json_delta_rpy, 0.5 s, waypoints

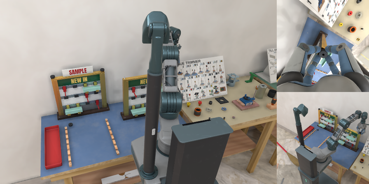R 610 -212 348, 0 0 -100, -98 22 0, 27, tips 0 -22 156, 23 0 157, 0 24 157, -23 0 157. Base. Camera -700 415 1096, 80 -24 -55, -28 -96 2

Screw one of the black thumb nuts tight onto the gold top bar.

{"arm": {"position": {"x": 0.0, "y": 0.6, "z": 0.6}, "rotation": {"roll": 0.0, "pitch": -0.1, "yaw": 17.4}, "grip": 0.28, "thumb": {"thumb_x": 0.0, "thumb_y": -9.2, "thumb_z": 0.5}, "index": {"index_x": 9.0, "index_y": 0.0, "index_z": -0.5}, "middle": {"middle_x": 0.0, "middle_y": 8.0, "middle_z": -0.1}, "ring": {"ring_x": -9.1, "ring_y": 0.0, "ring_z": 0.5}}}
